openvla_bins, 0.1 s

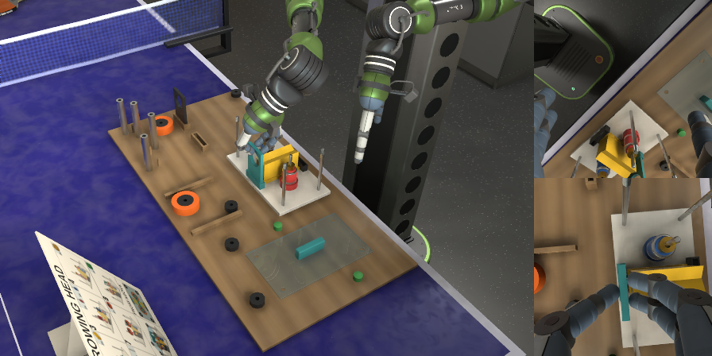R -25 -67 1253, -16 51 84, 84 -37 39, 7, tips 0 -12 145, 12 13 146, -12 12 146. L 210 -91 1200, -3 75 66, -32 62 -72, 126, tips 0 75 146, 12 -74 146, -12 -74 147. Base. Camera 901, 2 -75 -66

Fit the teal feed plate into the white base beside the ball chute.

128 128 128 128 128 128 26 128 127 128 128 128 128 128 128 128 128 128 128 128 128 128 255 128 128 128 128 128 128 128 128 128 128 128 128
